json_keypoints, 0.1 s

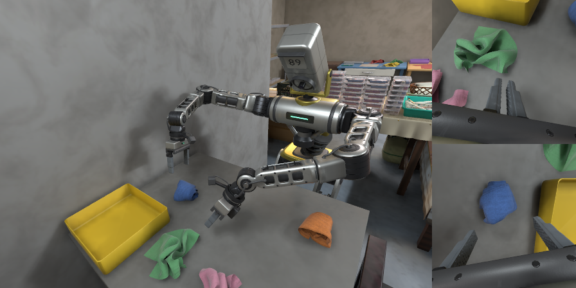R 512 -346 147, 20 6 -98, 94 28 20, 100. L 611 -70 77, 45 -43 -78, -89 -31 -34, 10. Base. Camera 943 330 637, -63 -63 -45, -68 73 -8
{"right": {"points": [488.7, -353.0, 264.2, 456.0, -362.9, 134.5, 568.4, -329.2, 159.0]}, "left": {"points": [556.9, -17.8, 170.6, 597.7, -74.7, 72.0, 624.6, -65.2, 82.4]}, "base": [0.0, 0.0, 0.000]}

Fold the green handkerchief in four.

{"right": {"points": [488.6, -353.1, 263.9, 455.8, -363.0, 134.2, 568.3, -329.2, 158.6]}, "left": {"points": [560.3, -19.3, 168.1, 591.5, -79.7, 66.1, 636.3, -64.7, 83.3]}}
